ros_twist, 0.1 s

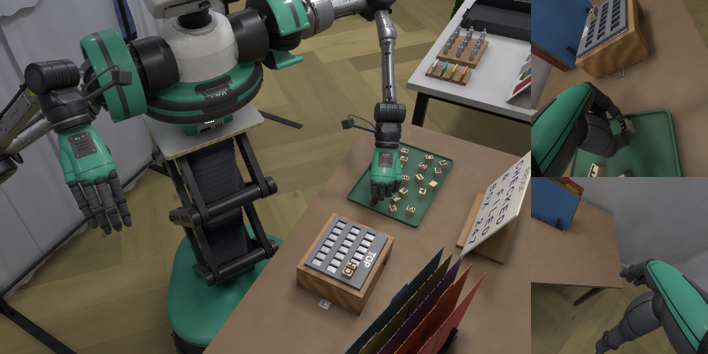R 352 -301 366, 0 0 -100, 100 0 0, 96, tips 15 -12 123, 21 106 124, 4 106 125, -13 107 122, -28 104 102. L 347 311 30, 1 0 -100, -78 62 0, 6, tips 15 -32 124, 16 -61 126, 6 -44 69, -9 -40 61, -21 -40 55. Base. Camera 983 -316 954, -64 31 -70, 48 88 -5

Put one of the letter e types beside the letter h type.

right_twist: {linear: {x: 0.000, y: 0.000, z: 0.000}, angular: {x: 0.00, y: 0.00, z: 0.00}}
right_gripper: {position: 0.096}
right_thumb: {thumb_x: 0.000, thumb_y: 0.000, thumb_z: 0.000}
right_index: {index_x: 0.000, index_y: 0.000, index_z: 0.000}
right_middle: {middle_x: 0.000, middle_y: 0.000, middle_z: 0.000}
right_ring: {ring_x: 0.000, ring_y: 0.000, ring_z: 0.000}
right_little: {little_x: 0.000, little_y: 0.000, little_z: 0.000}
left_twist: {linear: {x: 0.003, y: -0.008, z: 0.140}, angular: {x: 0.09, y: 0.17, z: 0.22}}
left_gripper: {position: 0.000}
left_thumb: {thumb_x: 0.000, thumb_y: 0.000, thumb_z: 0.000}
left_index: {index_x: 0.000, index_y: 0.000, index_z: 0.000}
left_middle: {middle_x: 0.000, middle_y: 0.000, middle_z: -0.010}
left_ring: {ring_x: 0.000, ring_y: 0.000, ring_z: 0.000}
left_little: {little_x: -0.003, little_y: 0.002, little_z: -0.011}
cmd_vel: {linear: {x: 0.000, y: 0.000}, angular: {z: 0.00}}
